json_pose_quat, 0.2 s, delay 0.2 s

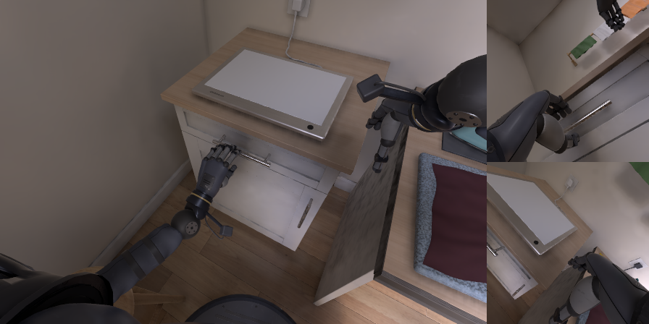R 492 -155 901, 0 0 -100, 100 0 0, 96, tips 15 -12 123, 21 106 124, 4 106 125, -13 107 122, -28 104 102. L 519 151 715, 90 -22 -37, -36 9 -93, 40, tips 15 -20 125, 21 -74 125, 4 -74 125, -12 -75 122, -28 -77 109. Base. Head 15 52. Camera 123 19 1243, 59 16 -79, 26 -97 0
{"right": {"position": [0.492, -0.155, 0.901], "rotation": [0.000, -0.707, -0.707, 0.000], "gripper": 0.096, "thumb": [0.015, -0.012, 0.123], "index": [0.021, 0.106, 0.124], "middle": [0.004, 0.106, 0.125], "ring": [-0.013, 0.107, 0.122], "little": [-0.028, 0.104, 0.102]}, "left": {"position": [0.519, 0.151, 0.715], "rotation": [0.344, -0.511, 0.653, -0.441], "gripper": 0.040, "thumb": [0.015, -0.020, 0.125], "index": [0.021, -0.074, 0.125], "middle": [0.004, -0.074, 0.125], "ring": [-0.012, -0.075, 0.122], "little": [-0.028, -0.077, 0.109]}, "base": [0.000, 0.000, 0.000], "head": [0.260, 0.909]}

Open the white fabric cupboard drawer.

{"right": {"position": [0.492, -0.155, 0.902]}, "left": {"position": [0.523, 0.150, 0.714], "rotation": [0.344, -0.511, 0.652, -0.442], "index": [0.021, -0.075, 0.125]}}
